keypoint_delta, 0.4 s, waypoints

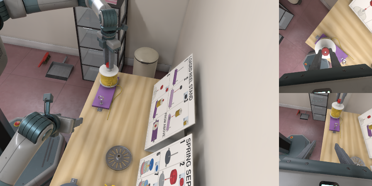R -211 726 507, 11 74 66, 99 0 -16, 81. L -87 723 859, 0 100 0, 66 0 -75, 31. Base. Camera 1668, 7 73 68, 99 -10 0

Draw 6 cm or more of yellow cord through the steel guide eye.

R500500500 L501500500455500499545500501 B500500500
